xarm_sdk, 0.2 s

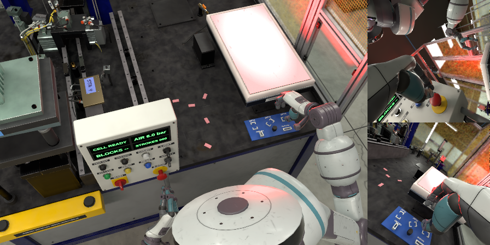R 308 -665 211, 23 -9 -97, 90 -36 24, 40, tips 21 28 153, 33 88 155, 9 88 154. L 392 -67 179, 78 -60 14, 48 44 -76, 0, tips 22 -50 153, 30 -64 155, 6 -63 154. Base. Camera -23 203 1413, 41 -36 -84, -68 -74 -1
right.set_servo_cartesian([308.3, -665.1, 211.2, 165.9, 0.1, 68.3])
right.set_gripper_position(285)
right.move_thumb(21.3, 28.1, 152.9)
right.move_index(33.2, 88.4, 154.6)
right.move_middle(8.7, 88.5, 154.4)
left.set_servo_cartesian([391.7, -66.5, 179.0, -79.3, 39.5, -120.7])
left.set_gripper_position(0)
left.move_thumb(21.6, -50.1, 153.2)
left.move_index(29.8, -64.2, 154.6)
left.move_middle(6.0, -63.2, 154.2)
base.move(0.0, 0.0, 0.0)

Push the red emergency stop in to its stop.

right.set_servo_cartesian([308.6, -665.2, 211.0, 165.9, 0.1, 68.3])
right.set_gripper_position(283)
right.move_thumb(21.7, 28.9, 153.0)
right.move_index(33.2, 88.6, 154.7)
right.move_middle(8.7, 88.7, 154.5)
left.set_servo_cartesian([415.8, -77.0, 180.8, -79.5, 39.5, -120.8])
left.move_thumb(23.6, -68.3, 145.8)
left.move_index(28.7, -51.7, 149.2)
left.move_middle(6.1, -57.9, 151.1)
base.move(0.1, 0.1, 0.0)
